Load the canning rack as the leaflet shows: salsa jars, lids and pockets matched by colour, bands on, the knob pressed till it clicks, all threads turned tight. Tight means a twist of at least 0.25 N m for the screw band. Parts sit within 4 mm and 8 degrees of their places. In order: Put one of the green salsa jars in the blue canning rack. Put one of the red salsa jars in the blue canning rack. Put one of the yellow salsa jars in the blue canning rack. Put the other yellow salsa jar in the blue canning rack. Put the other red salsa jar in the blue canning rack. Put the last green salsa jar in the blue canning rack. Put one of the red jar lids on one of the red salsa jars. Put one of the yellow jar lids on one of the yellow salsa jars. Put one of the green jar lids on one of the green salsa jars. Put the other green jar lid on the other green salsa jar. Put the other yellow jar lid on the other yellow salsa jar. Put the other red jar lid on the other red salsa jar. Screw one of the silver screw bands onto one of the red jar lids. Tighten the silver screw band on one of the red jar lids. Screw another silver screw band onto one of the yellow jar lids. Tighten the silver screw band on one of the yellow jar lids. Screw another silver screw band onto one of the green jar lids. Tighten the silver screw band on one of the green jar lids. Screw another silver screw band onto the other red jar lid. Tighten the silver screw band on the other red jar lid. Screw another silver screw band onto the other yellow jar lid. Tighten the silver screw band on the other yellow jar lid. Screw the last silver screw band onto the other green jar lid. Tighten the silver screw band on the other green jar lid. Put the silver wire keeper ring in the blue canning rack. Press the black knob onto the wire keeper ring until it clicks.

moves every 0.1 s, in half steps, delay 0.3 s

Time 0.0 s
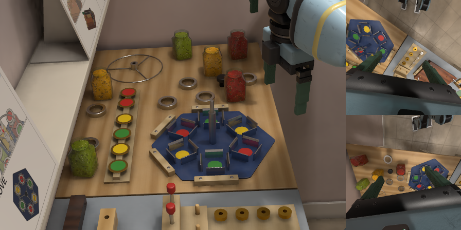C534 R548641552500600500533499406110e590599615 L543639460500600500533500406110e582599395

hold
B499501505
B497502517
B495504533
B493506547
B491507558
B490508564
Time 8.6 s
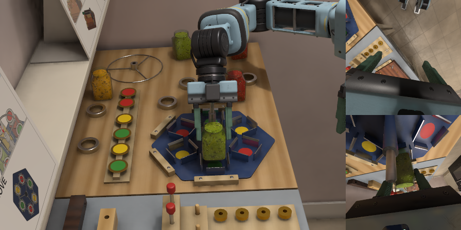C534 R510679480499581441600501499055e546647580 L573639419500600500567500426110e634598375

R499530498
R500522500
R500512500500500500514
R500504500
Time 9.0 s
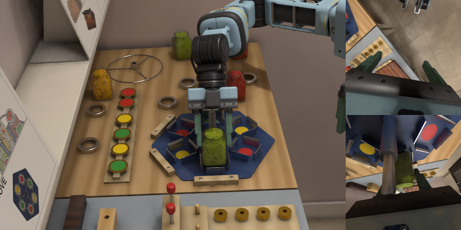C534 R511683479499582443600500499055e545642579 L573639419500600500567500426110e634598375

hold
hold
R500498500
R500484500
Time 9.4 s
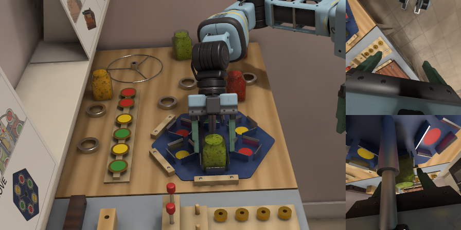C534 R511687479499582443600500499069e545643579 L573639419500600500567500426110e634598375

R500468500
R500464500
R501466502
R502464503
R503458508502500499506
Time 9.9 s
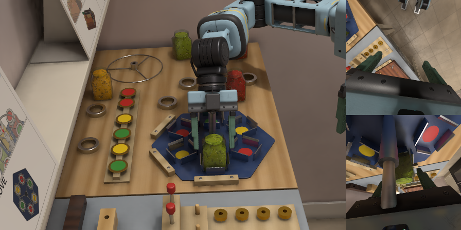C534 R510683479499582443600500499069e545642579 L573639419500600500567500426110e634598375

R508442528504498500500
R514430553509498499500
R520442577513496499500
R523460594516496499500
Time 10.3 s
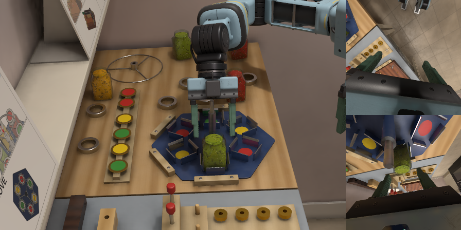C534 R511675480500582443600500499072e545641579 L573639419500600500567500426110e634598375

R524476603519496500500
R524488607519494500500e527538514
R526500606521494499500e536522527
R526506606521494499500e541508531
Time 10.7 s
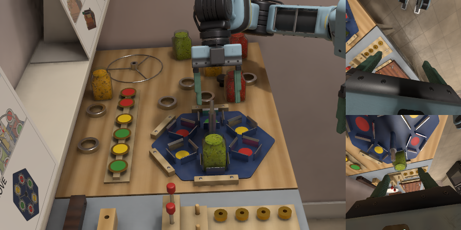C534 R515662495500587451600500502075e548653580 L573639419500600500567500426110e634598375

R521508595519496500500e547500537
R519512583515496502500e551488541
R518516578515496502500e559478546
R521520586517496501500e566474546
